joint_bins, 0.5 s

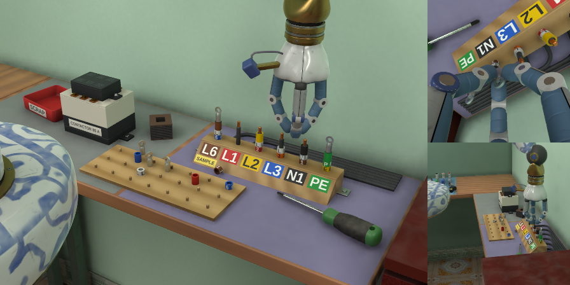R joints 6 51 -13 83 14 48 -56, 581 -140 820, -1 0 -100, 85 52 -1, 8, tips 0 -11 146, 11 6 146, -10 6 146. Torso joints 520. Base. Camera -151 -544 1243, 69 54 -48, 62 -78 1

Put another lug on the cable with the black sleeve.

132 134 128 116 129 134 131 9 128 128 128 128 128 128 128 128 128 128 128 128 128
